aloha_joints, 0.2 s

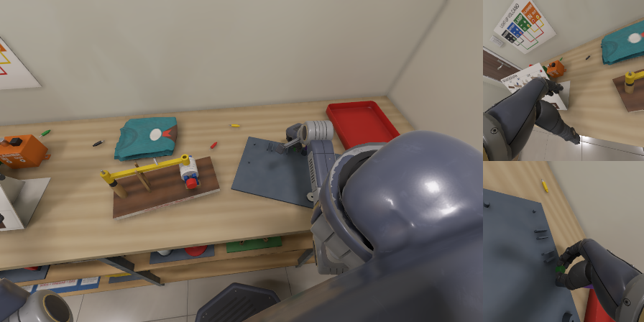R joints 85 18 -48 94 13 -66 -24, 410 -518 50, -7 -27 -96, 96 -26 0, 10, tips 15 34 124, 24 58 125, 7 60 125, -10 42 57, -22 41 51. L joints 11 47 -1 93 7 -104 -6, 572 264 259, 0 0 -100, -100 0 0, 96, tips 15 12 123, 21 -106 124, 4 -106 125, -13 -107 122, -28 -104 102. Torso joints 622. Base. Camera 94 -43 675, 49 -34 -80, -57 -82 0
[0.199, 0.822, -0.023, 1.627, 0.126, -1.808, -0.108, 1.00, 0.015, 0.012, 0.123, 0.021, -0.106, 0.124, 0.004, -0.106, 0.125, -0.013, -0.107, 0.122, -0.028, -0.104, 0.102, 1.481, 0.316, -0.843, 1.642, 0.228, -1.151, -0.420, 0.11, 0.015, 0.034, 0.124, 0.024, 0.058, 0.125, 0.007, 0.060, 0.125, -0.010, 0.042, 0.057, -0.022, 0.041, 0.051, 0.622, 0.000, 0.000, 0.000]

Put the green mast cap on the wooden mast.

[0.200, 0.822, -0.023, 1.627, 0.127, -1.807, -0.108, 1.00, 0.015, 0.012, 0.123, 0.021, -0.106, 0.124, 0.004, -0.106, 0.125, -0.013, -0.107, 0.122, -0.028, -0.104, 0.102, 1.453, 0.327, -0.853, 1.737, 0.256, -1.247, -0.434, 0.00, 0.015, 0.043, 0.121, 0.023, 0.053, 0.123, 0.006, 0.055, 0.123, -0.011, 0.042, 0.056, -0.021, 0.041, 0.051, 0.622, 0.000, 0.000, 0.000]
